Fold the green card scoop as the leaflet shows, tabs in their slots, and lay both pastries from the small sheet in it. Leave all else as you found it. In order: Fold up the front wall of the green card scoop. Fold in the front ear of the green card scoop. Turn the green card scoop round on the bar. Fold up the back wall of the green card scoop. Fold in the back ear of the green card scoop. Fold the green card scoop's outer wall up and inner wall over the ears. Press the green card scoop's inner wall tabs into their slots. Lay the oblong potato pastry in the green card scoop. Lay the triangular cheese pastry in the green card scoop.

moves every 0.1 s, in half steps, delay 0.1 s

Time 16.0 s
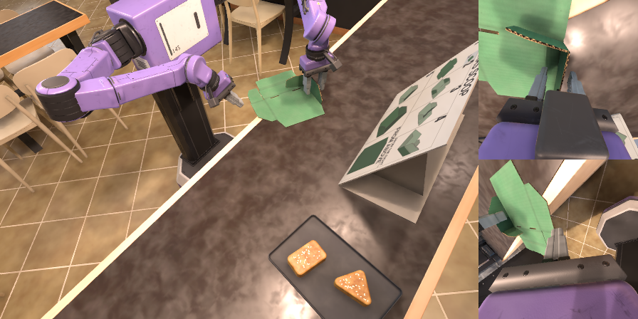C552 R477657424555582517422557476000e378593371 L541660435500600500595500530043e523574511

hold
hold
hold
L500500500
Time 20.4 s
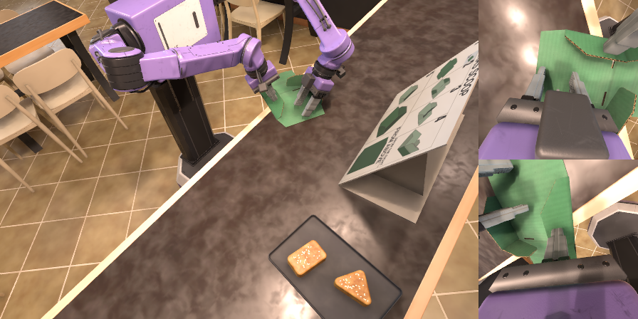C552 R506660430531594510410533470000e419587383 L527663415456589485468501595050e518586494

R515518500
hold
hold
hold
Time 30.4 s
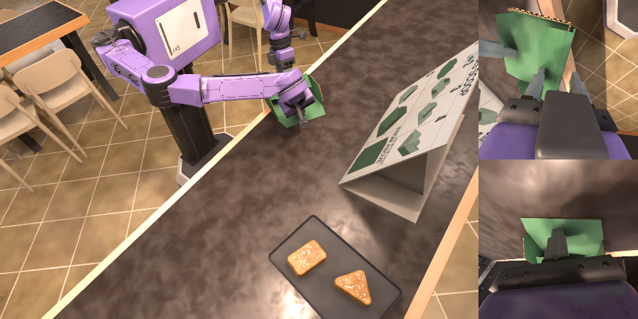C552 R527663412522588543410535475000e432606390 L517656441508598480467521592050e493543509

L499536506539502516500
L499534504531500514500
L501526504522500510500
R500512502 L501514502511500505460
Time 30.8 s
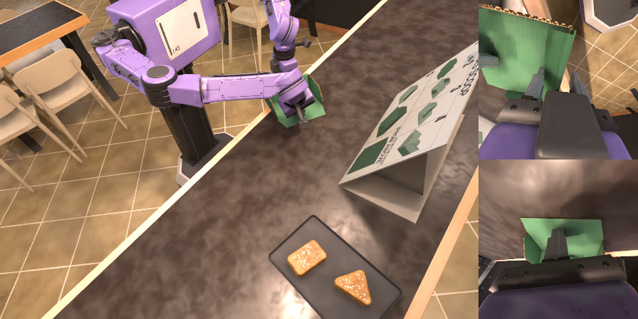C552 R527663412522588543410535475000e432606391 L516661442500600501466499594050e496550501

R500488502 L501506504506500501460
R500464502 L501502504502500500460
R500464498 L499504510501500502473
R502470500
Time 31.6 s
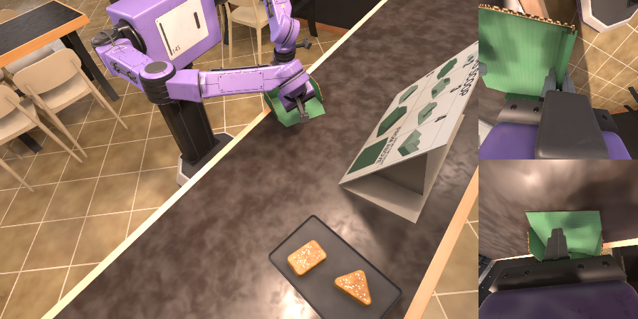C552 R526658412520588543409534474000e432603390 L516662442500600502467498594014e496551500

hold
hold
L500506500503498503515
L500506500503498503493
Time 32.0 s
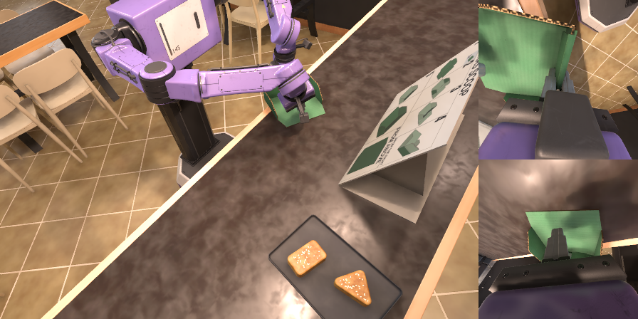C552 R526658412520588543409534474000e432603390 L516662442499600503467497594014e496551499

L502504500502500500490
L500500502500500500490
L499500504502500500492
L500500502502500500492
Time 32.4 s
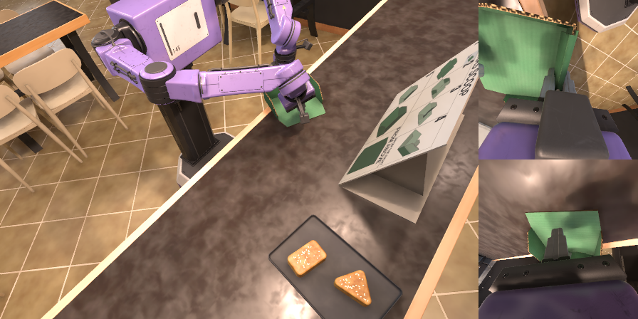C552 R526658412520588543409534474000e432603390 L516662442499600503466496594014e496551499

L500502500502500500493
L500502500502500500493
L500500500502500500493
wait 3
R493482494495506495500e476492479 L499502487500500500508
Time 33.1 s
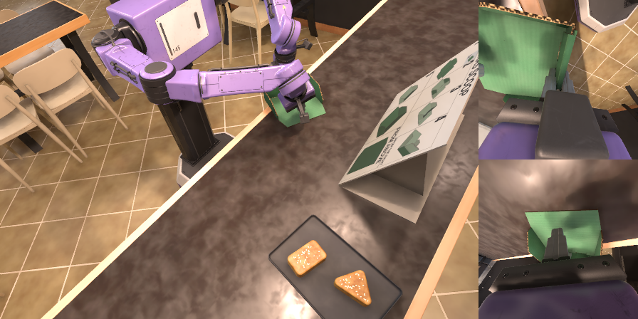C552 R526658412520588543409534474000e432603390 L516662442499600504466496594013e496551499

R481462485488512489500e451474458 L499502473
R457442468483520479500e410458431 L495502453
R433436454480526474500e382450422 L493500438498500500508
R415442447479530470500e356452424 L493500430
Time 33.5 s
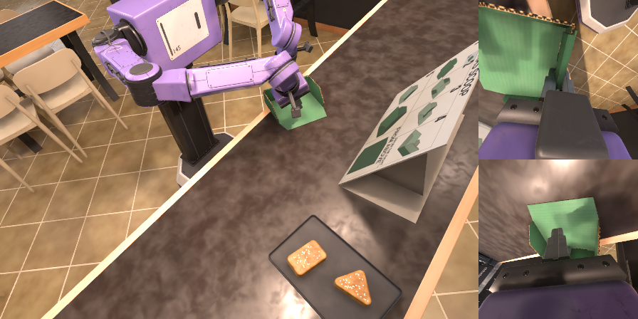C552 R523651409530589535410539479000e425600385 L516662437499600504466496594014e496553497

R403448450480530466500e347460436 L494500428496500499500
R394460469480530464500e341472451 L496502429
R396470494482528464500e352484466 L495502431496500499500
R421490533487524470500e401492483 L497504441
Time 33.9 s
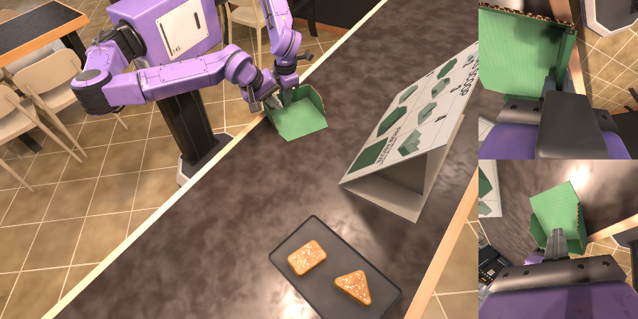C552 R506643401552584516417554489000e399592373 L515663425499600503466497594014e495558490

R459510564491518477500e462498494 L497504456
R500528570495510486500 L500504475498500500500
R525540556 L503504488
R526542534
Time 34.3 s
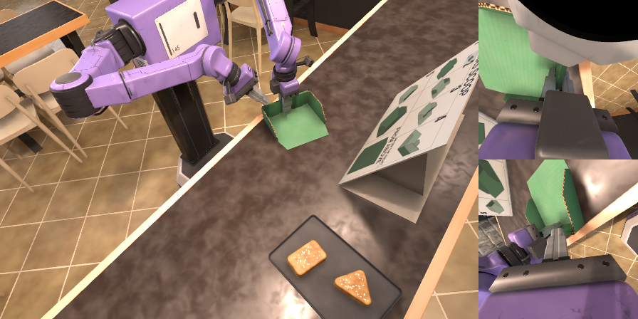C552 R500644410564577506424564493000e388592371 L514663418500600502466498594014e495563485

R515540514
R503534503
R500526500
R500524500
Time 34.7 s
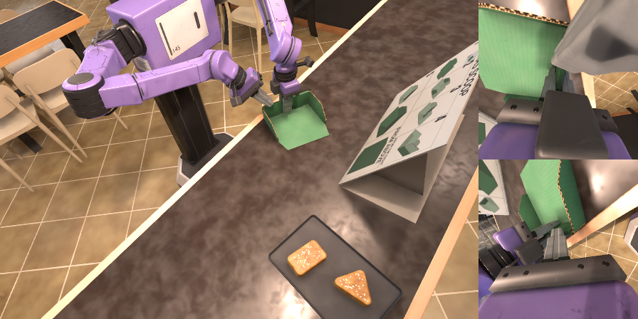C552 R502650413565576505424565493000e394593372 L514663418500600501466499594014e494563485

hold
R500522498
hold
hold
R497502497 L500494500500500500526
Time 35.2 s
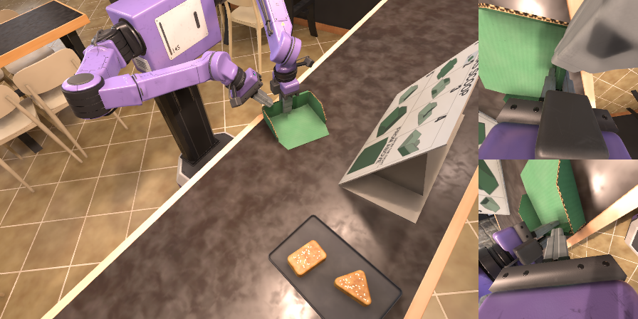C552 R502650413566575505425566493000e393594372 L514663418500600501466499594014e495563485

R489480495e488492499 L500482500
R469458486e462486496 L500446498
R446438476501502502500 L498412500
R423436455508512508500 L487392503500494500500
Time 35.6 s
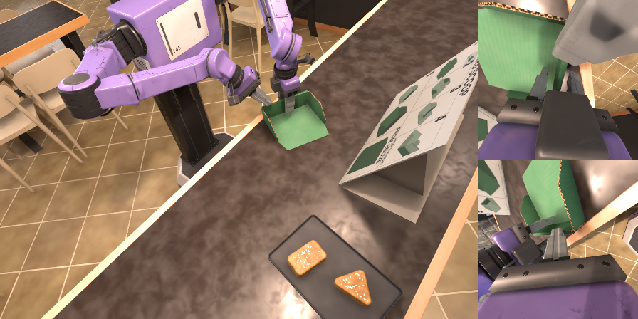C552 R500646412564576506424565494000e391593371 L515658418500600501466499594040e494561486

R408444433515522514500 L471392507500490500500
R395462411522530518500 L450404510500484500500
R388476399524534521500e377516512 L431414511500482500540
R381486393525538523500e378526518 L412426514500480500540
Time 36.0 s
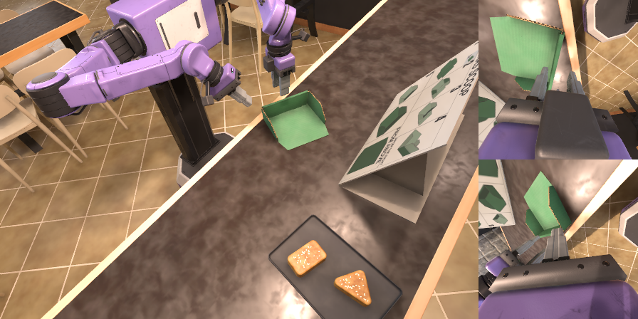C552 R484638400560580504420559509000e374590371 L509640419500600500461500592040e490553492

R377490392523538522500e388530525 L400436518500480500540e446454534
R377494392523540524500e397532529 L394446520500480500524e458460535
R379498392521540524500 L394456520500482500500e475468535
R380502390521540524500 L409466516501484502500e482476528
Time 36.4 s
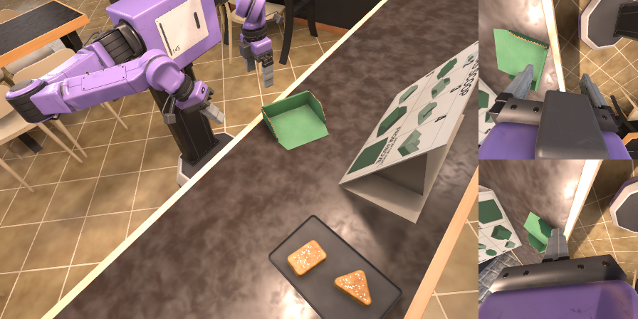C552 R463636382550586504418546535000e354595375 L493629422501600500450501587094e480544498

R380504390519542523500 L431476511501488502500e491486520
R378504388519542523500 L459488508e497494512
R378504388517542523500
R378506388515544522500 L493500502
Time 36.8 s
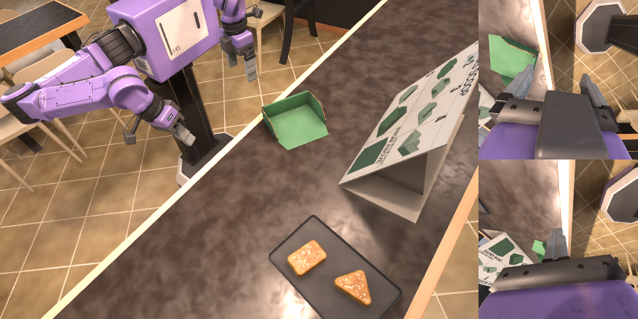C552 R443636364540592503425531558000e342600381 L482625424500600500444500583094e478541502

R380508390515544522500 L500500500500500500500
R378510390513544522500
R378512390511544521500
R378514390509546523500
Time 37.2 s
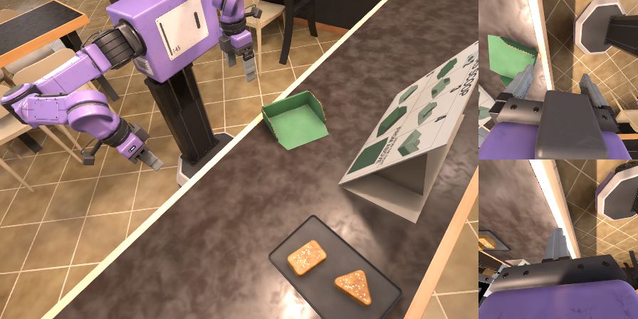C552 R423638346529596502439517578000e336604385 L481625424500600500444500583094e478541502

R378514390509546523540
R378516390509546523540
R378518390507546522540
R379522392505546522540
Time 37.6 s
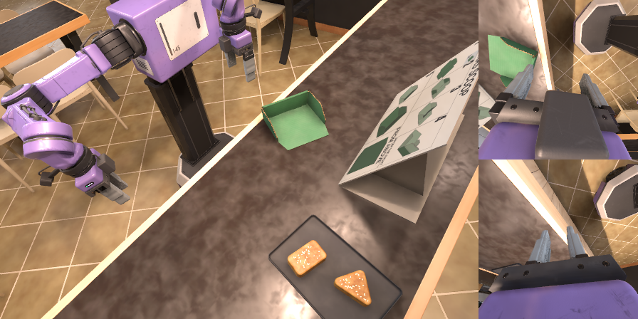C552 R402640327518598502461506592043e335604386 L481625424500600500444500583094e478541502

R381526393503546521500
R386528398501544521500
R396532407499540518500
R416536427498534516500
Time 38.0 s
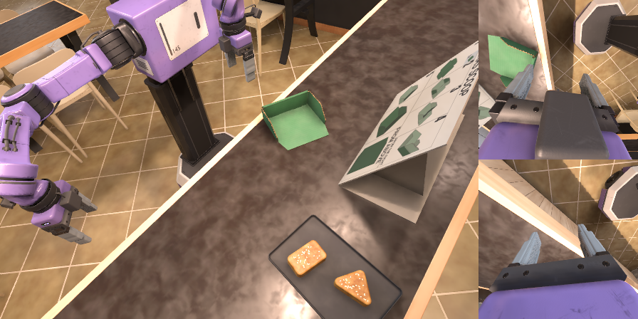C552 R382645310507600501485500599074e339602383 L481625424500600500444500583094e478541502

R439536447497526514500
R464526470498516510500
R483514485
R493504496498504501500
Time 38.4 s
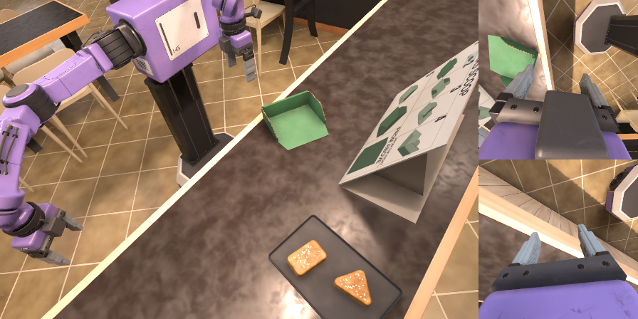C552 R373650301500600501500499600074e344600380 L481625424500600500444500583094e478541502

hold
R500500500
hold
hold
B502500504
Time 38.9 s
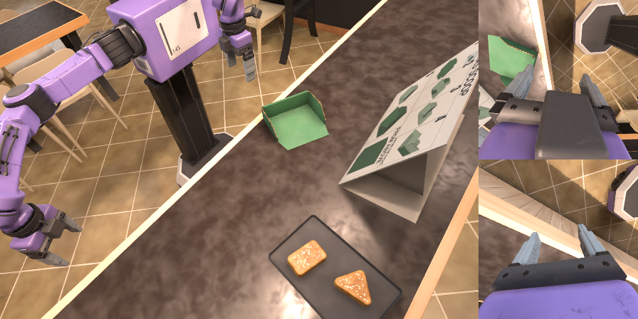C552 R372650301500600500501500600074e344601380 L481625424500600500444500583094e478541502

B508500514
B516500528
R509500498 L506502500 B523501542
B530502555
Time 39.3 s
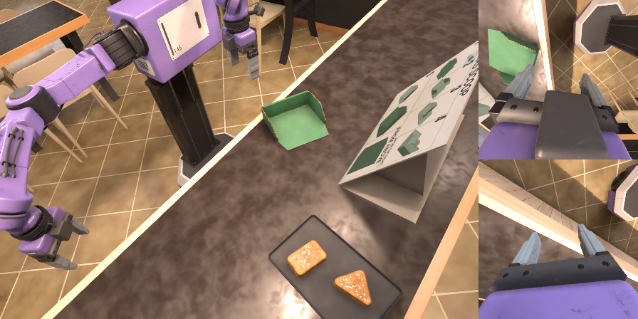C552 R381650298501600499497501600074e351601376 L486625425501600500441500581094e480541503

L508502502 B536502564
R506498501 B540502569
B541503573
R504498501500498500500 B541503575
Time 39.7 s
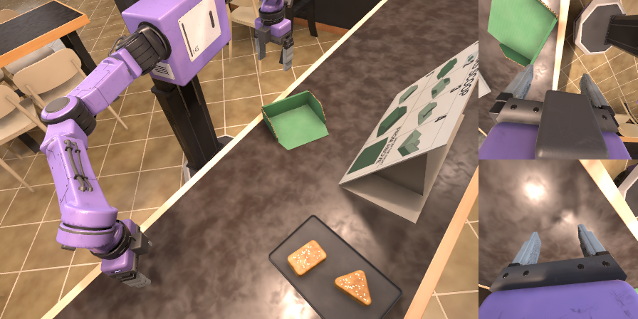C552 R431651288500600500479500598074e386601359 L511625432500600500428500569094e491541508

L501500502 B540503571
B537502564
R498498501 B531502555
B524501543
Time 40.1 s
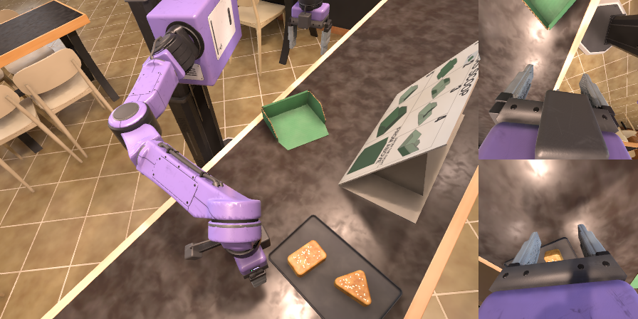C552 R490651288500600500458500591074e431600348 L538626445500600500415500552094e501541515

R492498500 B517501529
R490498499 B509501514
R490498498500502500500 L495498497
hold
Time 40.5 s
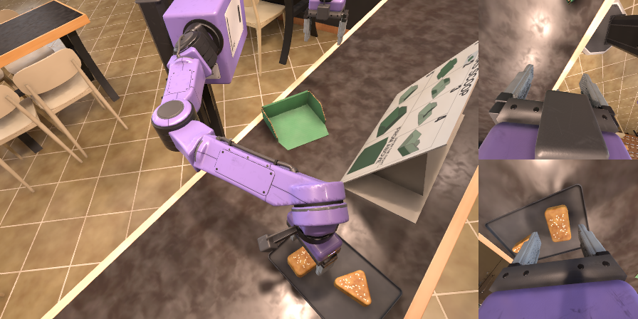C552 R516651292500600500450500586074e451600346 L548626453500600500410500544094e505541519

hold
hold
R503500503
hold
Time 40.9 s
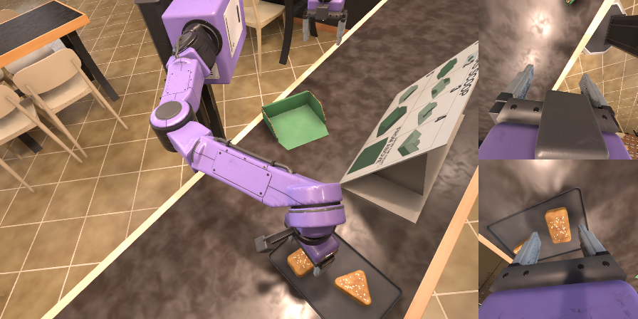C552 R514650292500600500451500587074e450600346 L548625452500600500410500544094e505541519

hold
hold
hold
hold
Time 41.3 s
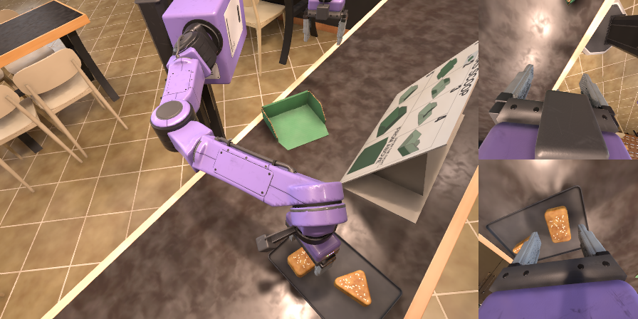C552 R514650292500600500451500587074e451600346 L548625453500600500410500544094e505541519

R500522502500494500500 B500500500
R499544504500490500500
R498558501500490500500
R500554500
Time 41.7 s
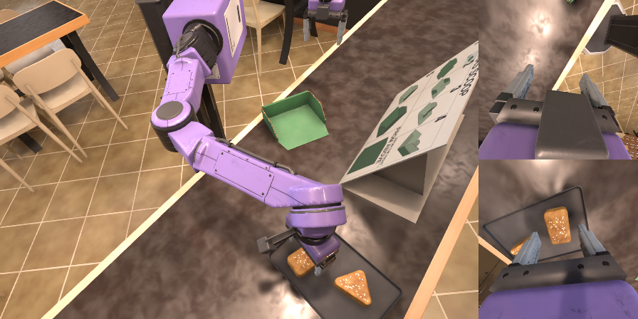C552 R514653292500600500448500586074e450601346 L548625453500600500410500544094e505541519

R500540500
R502522500500498498471
R500510502
hold
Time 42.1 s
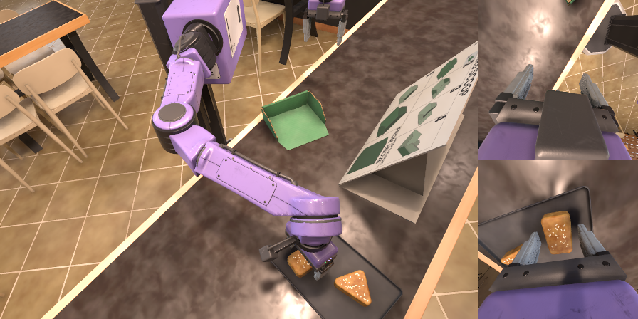C552 R514661292500600500446500584065e450602346 L548626453500600500410500544094e505541519

hold
R500502500
R500502500500500500496
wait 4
R501484504
R501462513
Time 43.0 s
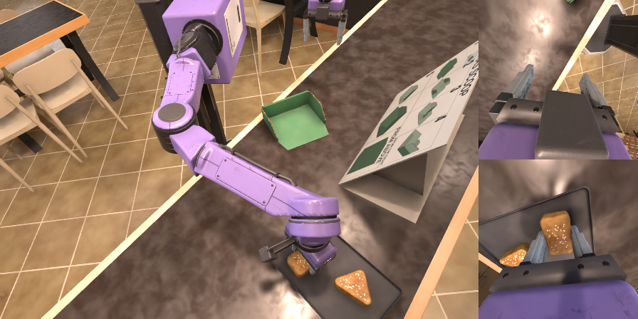C552 R514661292500600500446500584048e450602346 L548625453500600500410500544094e505541519

R506432541500490500500
R510414575500476500500
R511416608500460500500
R512430629500450502500
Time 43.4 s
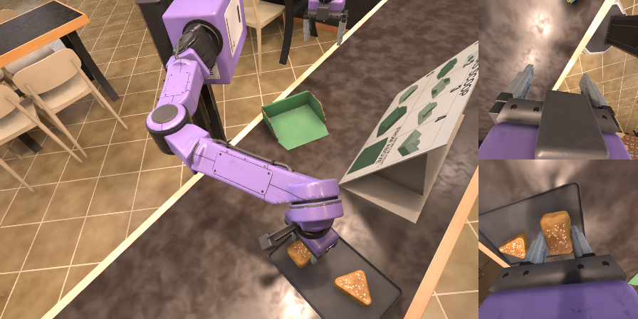C552 R515653298501600500442500581047e446602346 L548626452500600500410500544094e505541519

R514448640501446502500
R516462647501444502500
R517472649502442500500
R517478651502442500500
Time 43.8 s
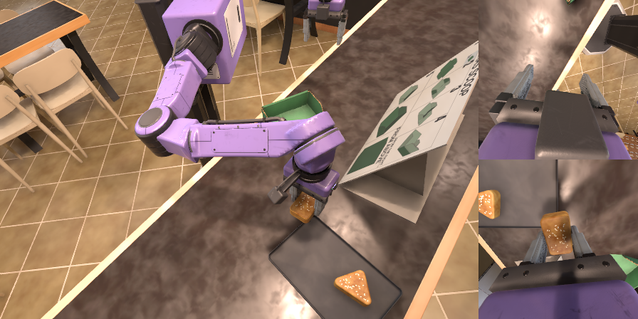C552 R518643320500600499420501560047e440605347 L548625453500600500410500544094e505541519

R516482653502442500500
R514486652502442500500
R516490653502440500500
R516492653501440502500
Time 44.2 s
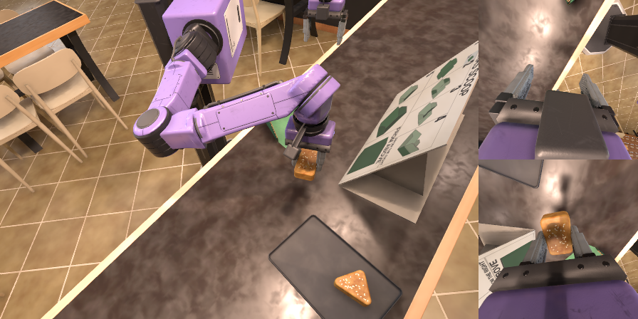C552 R521639345501600499405501531047e439605347 L548625453500600500410500544094e505541519

R516496653501442502500
R516500655502442500500
R514506652502442500500
R514512652502444500500
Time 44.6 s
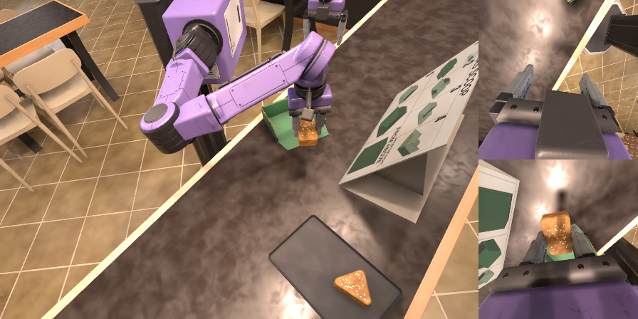C552 R524638370500600499400500497047e446601346 L548626453500600500410500544094e505541519

R514520644502454500500e583466507
R514530632502466500500
R509542601502480500500
R506546572
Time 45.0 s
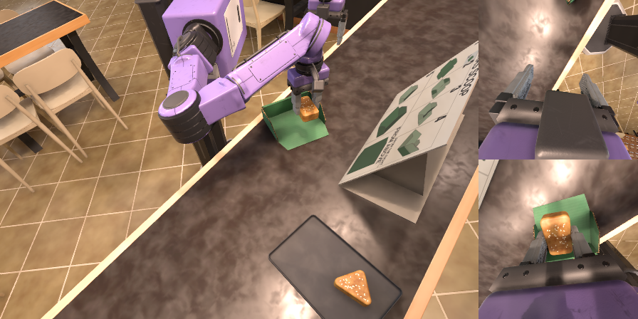C552 R527641394500600499405499470047e459595347 L548625453500600500410500544094e505541519

R502536540
R501520519502498499500
hold
hold
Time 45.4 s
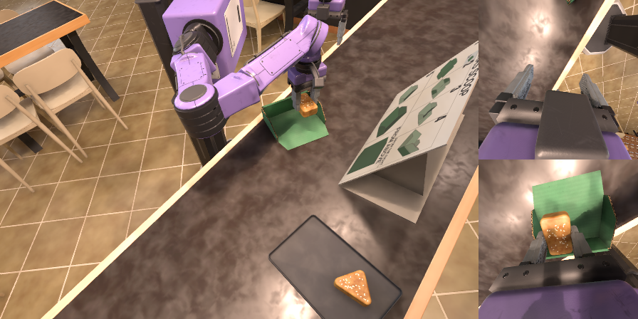C552 R528648404500600499406500466047e465594348 L548626453500600500410500544094e505541519

hold
R500516500
R500534500
R498552500
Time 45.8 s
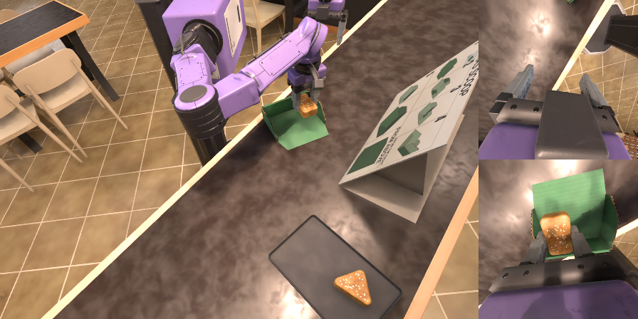C552 R528649404500600500406500465047e465594348 L548625453500600500410500544094e505541519

R500560500
R500554500
R500544502
R500528502
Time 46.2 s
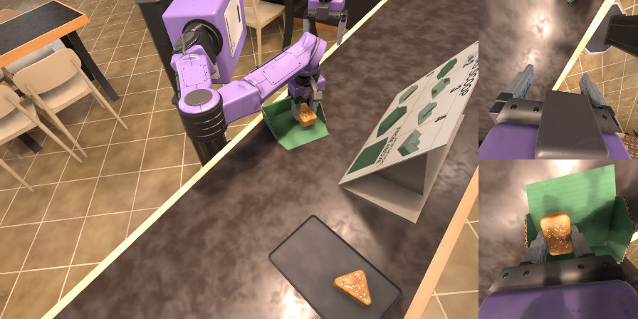C552 R528659404500600500406500465047e466596348 L548626453500600500410500544094e505541519

R500518502500500500514
R500508500500500500510
hold
hold
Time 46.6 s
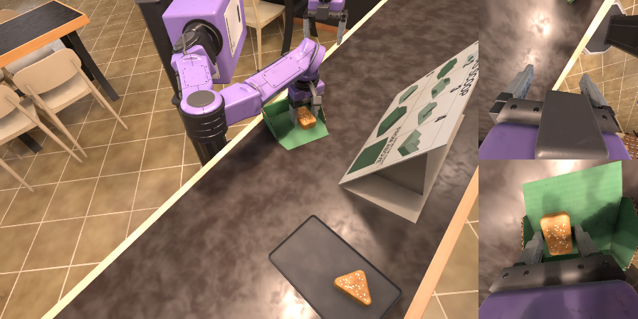C552 R528662404500600500406500465058e466597348 L548625453500600500410500544094e505541519

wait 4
R498500501
hold
hold
hold
R500484500
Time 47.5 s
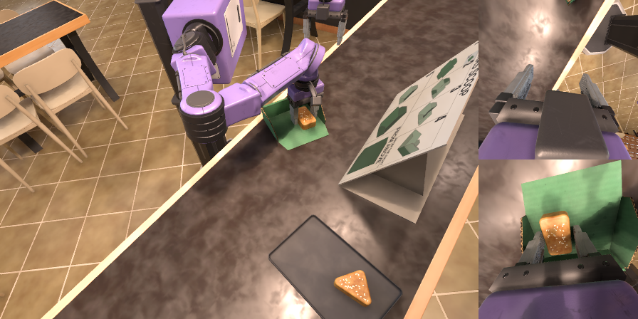C552 R528662404500600500406500465057e466597348 L548626453500600500410500544094e505541519

R500464500
R500438500
R500420494
R496412468496504501500
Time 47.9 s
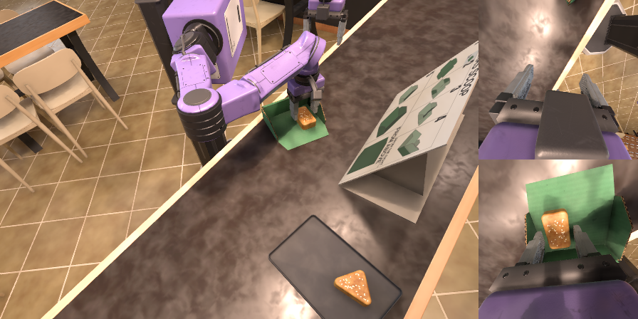C552 R528655404500600500406500465057e465596348 L548626453500600500410500544094e505541519

R490414433492510500500
R488432396487514501500
R486452368485514500500
R488470352485514502500
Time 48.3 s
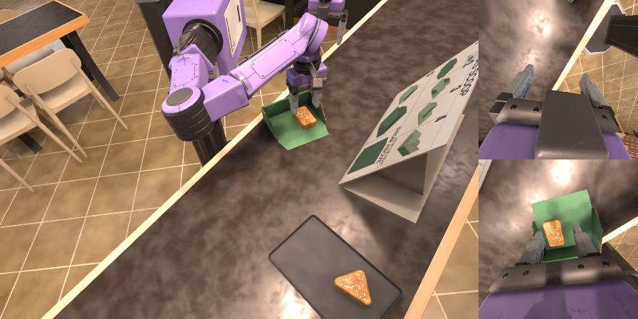C552 R526642392501600495405499470057e459594347 L548626453500600500410500544094e505541519

R492480347485514502500
R494486346483516502500
R497492344484516500500
R499496343484516500500
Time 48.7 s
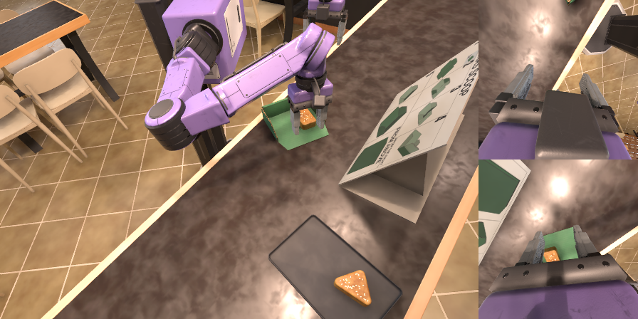C552 R525638367499599487402496479057e448599346 L548626453500600500410500544094e505541519

R501498343484514500500
R504500342484514500500
R507502343482514497500
R509504343482516497500
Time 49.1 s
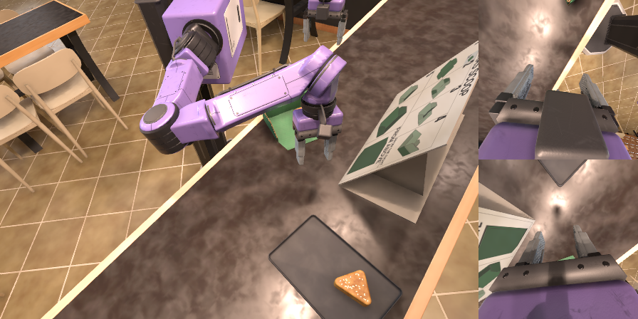C552 R525638341498598480401495487057e444602346 L548625453500600500410500544094e505541519

R511508344482516497531
R513510344482514497500
R517512345482514497500
R520516344483514496500
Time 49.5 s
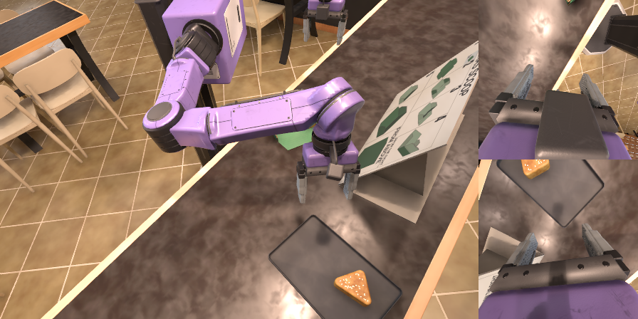C552 R527639315497596471400496496088e446601346 L548625453500600500410500544094e505541519

R523520347481514495500e556486500
R524526358483512496500e563492504
R525534372483510496500
R519540402485508496500
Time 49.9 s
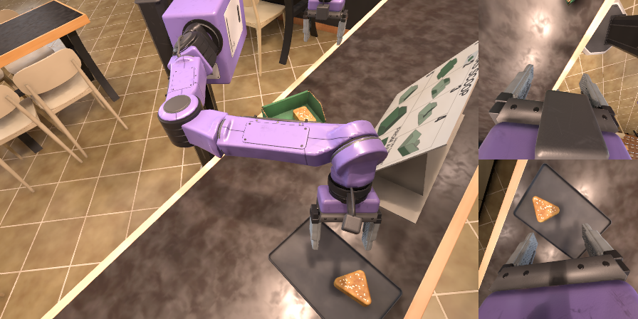C552 R530642290496593464400498505088e456598346 L548625453500600500410500544094e505541519

R514542429486506497500
R508530461490504498500
R504516483
hold
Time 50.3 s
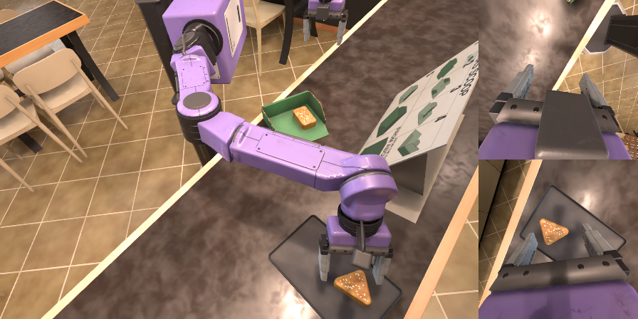C552 R532649278496591459400499509088e464598347 L548626453500600500410500544094e505541519

hold
hold
R508522494500494500500
R515542491500490500500
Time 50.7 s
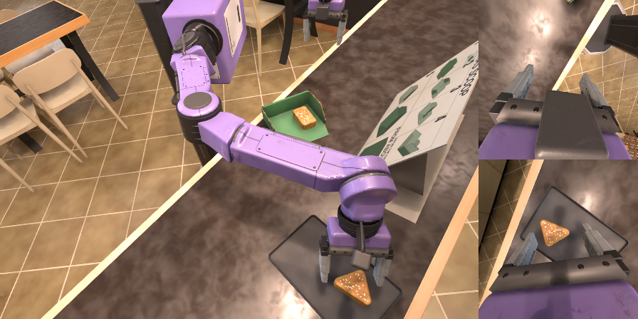C552 R533649278496591458400500509088e465598347 L548625453500600500410500544094e505541519

R513556491500490500500
R510556494
R502542499
R500524500500498498471
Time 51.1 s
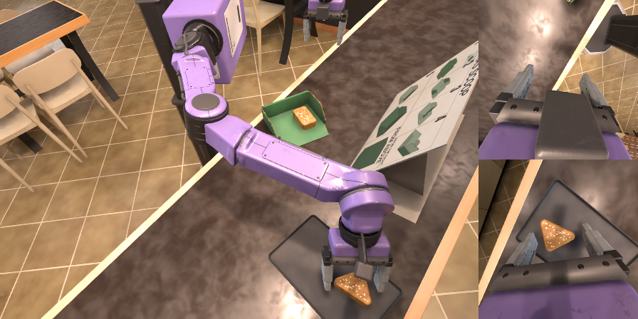C552 R535658277498591458400499504088e467599348 L548626453500600500410500544094e505541519

R500510502
R500504500500500500500
hold
hold
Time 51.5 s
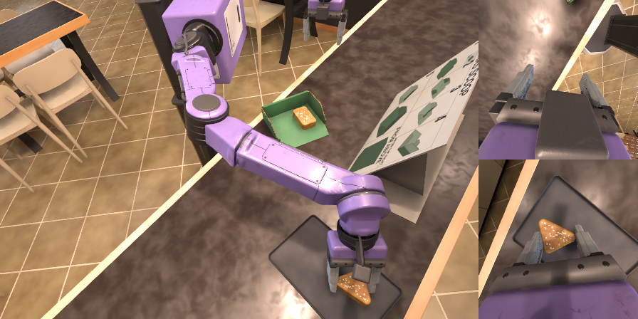C552 R534660277498591458400500504063e467600348 L548625453500600500410500544094e505541519

R500504500500500500495
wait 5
R499482504
R498460516500502500500
R491430549502510499500
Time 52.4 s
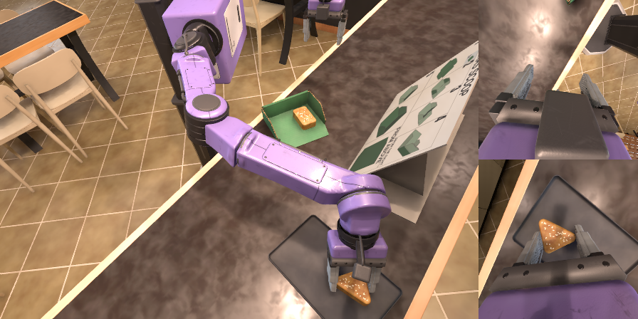C552 R534659277498591458400500504063e467600348 L548626453500600500410500544094e505541519

R482412586504520499500
R475416622507530498500
R470430641507540498500
R469450651508544500500
